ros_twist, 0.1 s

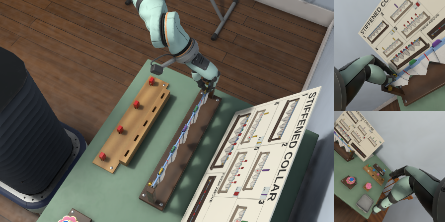R 468 -286 383, 0 0 -100, 100 0 0, 81, tips 13 -10 103, 18 89 104, 3 90 105. L 685 275 130, 11 1 -99, -99 -12 -12, 0, tips 13 -35 104, 15 -46 105, 5 -38 52. Camera 819 -183 904, -22 40 -89, 88 48 0

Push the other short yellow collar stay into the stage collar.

right_twist: {linear: {x: 0.000, y: 0.000, z: 0.000}, angular: {x: 0.00, y: 0.00, z: 0.00}}
right_gripper: {position: 0.081}
right_thumb: {thumb_x: 0.000, thumb_y: 0.000, thumb_z: 0.000}
right_index: {index_x: 0.000, index_y: 0.000, index_z: 0.000}
right_middle: {middle_x: 0.000, middle_y: 0.000, middle_z: 0.000}
left_twist: {linear: {x: 0.000, y: 0.000, z: 0.000}, angular: {x: 0.00, y: 0.00, z: 0.00}}
left_gripper: {position: 0.000}
left_thumb: {thumb_x: 0.010, thumb_y: 0.011, thumb_z: 0.000}
left_index: {index_x: -0.001, index_y: -0.022, index_z: 0.000}
left_middle: {middle_x: 0.000, middle_y: 0.000, middle_z: 0.000}
